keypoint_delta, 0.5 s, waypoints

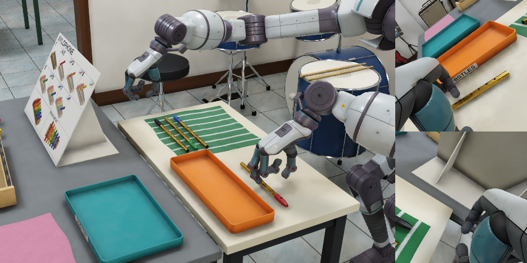R -174 767 1718, 0 100 0, -89 0 -45, 10, tips 24 37 133, 26 80 135, 9 54 93. L 215 791 1269, 0 100 0, 91 0 41, 39, tips 22 -17 147, 22 -99 147, 9 -54 93. Base. Camera 815, 1 46 89, 100 -2 0

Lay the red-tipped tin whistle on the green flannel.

R499500500497499497505499502t500500500i500500500m500500500 L485507494490500495509500505t502492487i503508487m500500500
